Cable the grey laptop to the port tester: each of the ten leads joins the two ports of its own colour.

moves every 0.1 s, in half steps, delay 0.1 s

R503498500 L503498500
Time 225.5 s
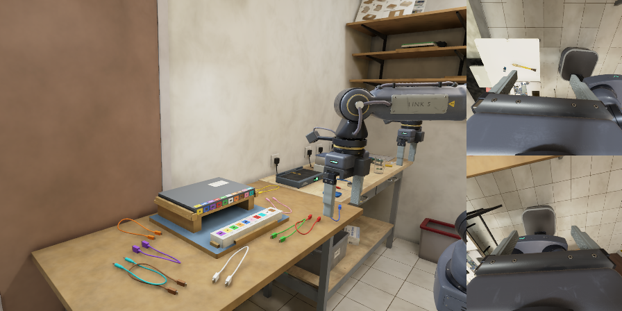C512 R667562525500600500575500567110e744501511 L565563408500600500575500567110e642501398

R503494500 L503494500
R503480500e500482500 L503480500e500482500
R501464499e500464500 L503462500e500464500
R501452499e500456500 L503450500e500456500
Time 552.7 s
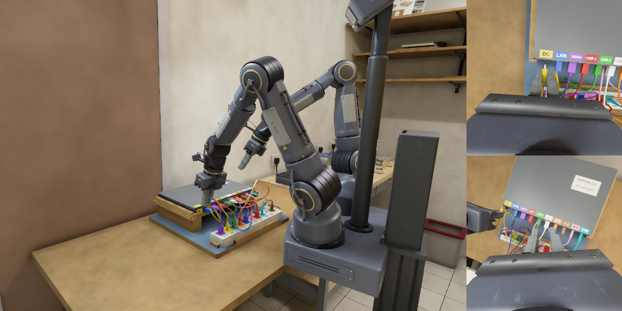C512 R512574543453588510532507594022e604481542 L479603507481597517568500573009e520489451

R553476599496506496500 L499536501
R561474596 L500522503
R568474591500502500500 L500510500
R574476588503504500500
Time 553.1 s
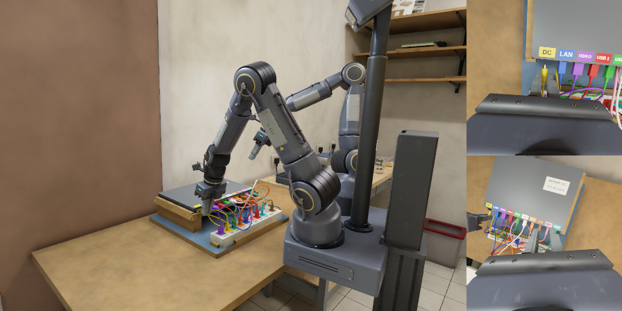C512 R524568565455589509535509593022e619482552 L479611507481597517568500574009e517492456

R578480584 L501500499
R585488579504504498500
R586498572507504498500
R574504556507502498500
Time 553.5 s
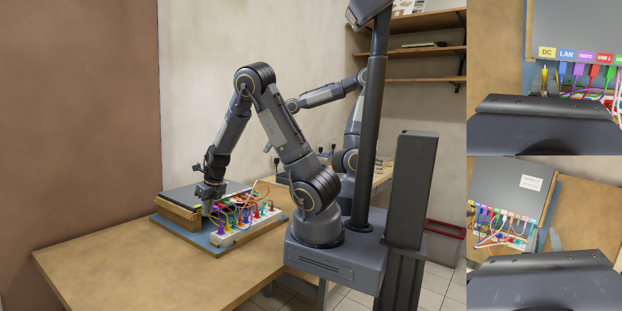C512 R542565583456589512537507593022e636485554 L479611507481597517568500574009e516492457

R558508541506502500500
R536506523
R519502512503500500500
R509500503
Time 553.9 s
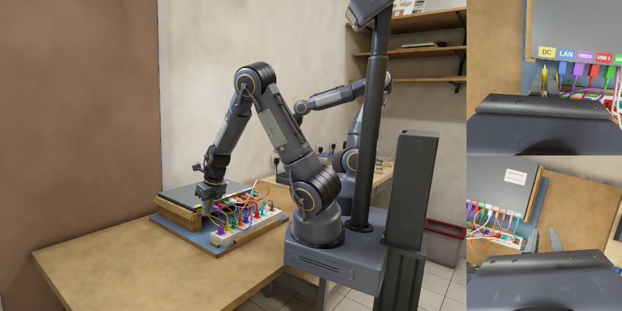C512 R553567591455588515538503592022e647488553 L479611507481597517568500574009e516492457

R504500498
hold
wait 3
R500498497
R498498496 L500500497
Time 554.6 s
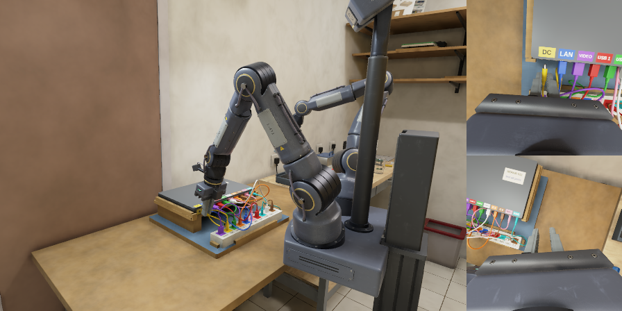C512 R553567591456588515538503592022e647489553 L479611507481597517568500574009e516492457

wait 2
L501498499
hold
L500498500
L496498504
L490498510
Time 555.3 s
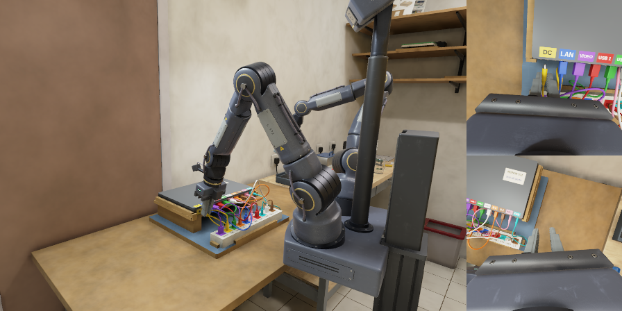C512 R553567591456588515538503592022e647488553 L478611507481597517568500574009e516492457

L485498513
L488498510
L493498504
hold
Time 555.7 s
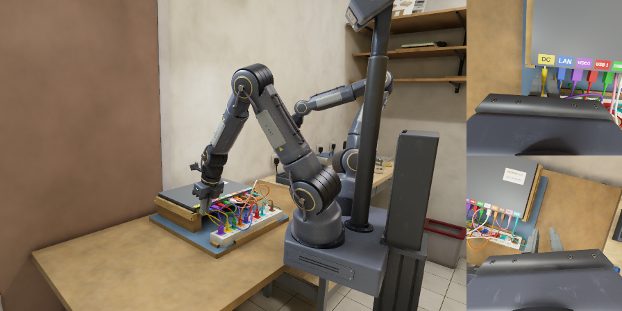C512 R553567591456588515538503592022e647488553 L476611509482597517568500573009e514493458

hold
L492498506
L488498510
L486498512
L484498515
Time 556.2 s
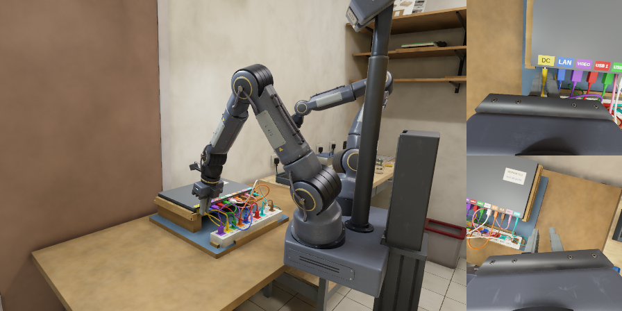C512 R553567591456588516538503592022e647488553 L476611510483597516568500574009e514494458

L481496518
L479496519
L482496516
hold
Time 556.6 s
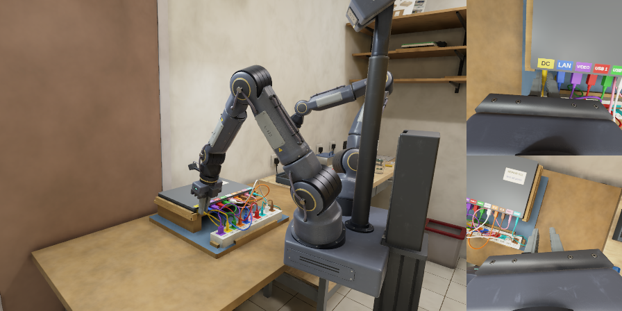C512 R553567591456588516538503592022e647488553 L475611510483597515568500574009e513494459

hold
L490498507503500503500
L500498500500500500510
L501498499500500500509
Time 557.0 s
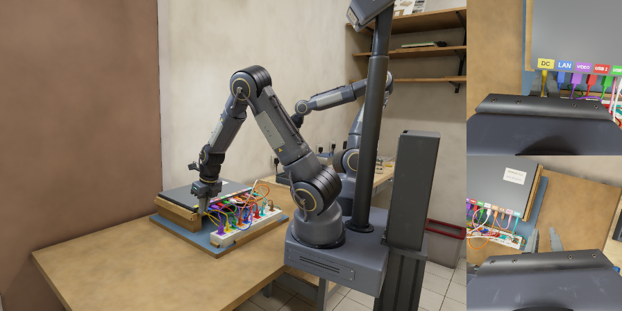C512 R553567591456588516538503592022e647488553 L475611510484598515568500573009e513495459

hold
hold
hold
hold
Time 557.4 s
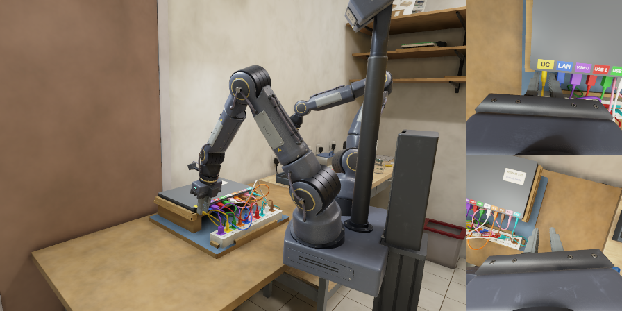C512 R553567591456588515538503592022e647488553 L475611511484598515568500573018e513494459

hold
hold
L501494499
L503470497
L503440497
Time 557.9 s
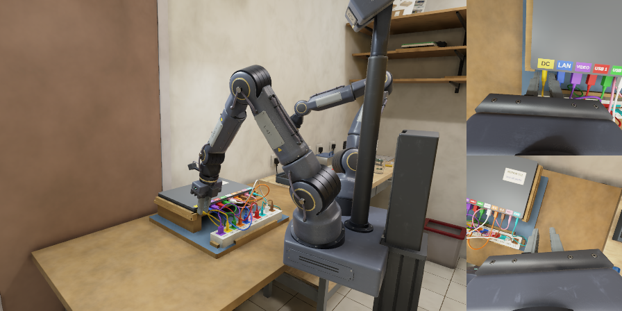C512 R553567591456588515538503592022e647488553 L475610510484598515568500573018e513494458

L506414497
L507402498
L517396505497500497500
L532404513494500495500
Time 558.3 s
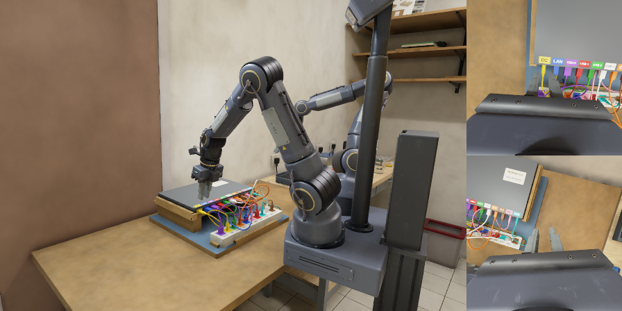C512 R553567591456588515538503592022e647488553 L476593510484597515568500573018e521489449

L549414524491502492500
L559426531491502489500
L555444529493500490500
L546458524493500493500
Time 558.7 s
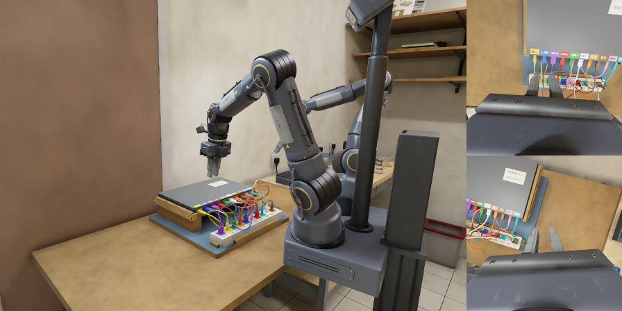C512 R553567591456588515538503592022e647488553 L485574515489599510569500573018e527486446

L529476513494502495500
L516486507
L507494501
hold
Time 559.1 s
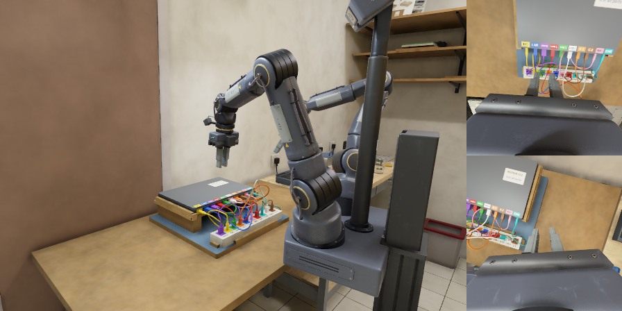C512 R553567591456588515538503592022e647488553 L492568519493600506569501572018e528485448

hold
hold
hold
hold
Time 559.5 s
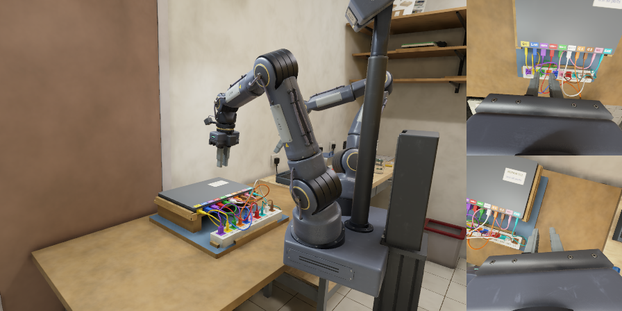C512 R553567591456588515538503592022e647488553 L492568519493600506569500572018e529485448

L501498499
hold
hold
hold
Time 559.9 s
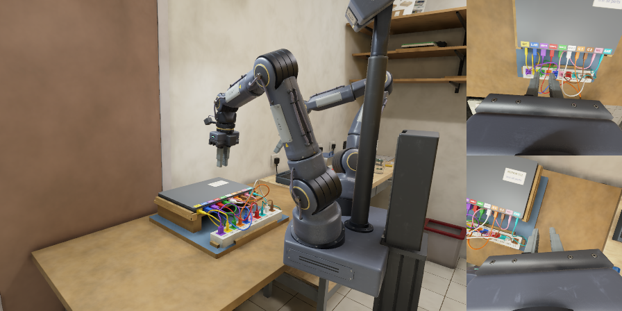C512 R553567591456588515538503592022e647488553 L492568519493600506569500572018e529485448

done
